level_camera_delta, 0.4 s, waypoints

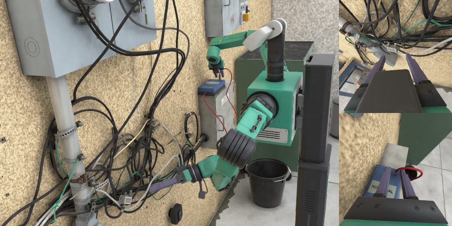R 246 549 1973, 22 69 69, 95 0 -30, 26. L -112 693 1065, -96 24 -17, -1 57 82, 60. Camera 1550, -3 36 93, 100 8 0

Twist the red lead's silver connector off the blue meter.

R499502498500530501481 L501500499
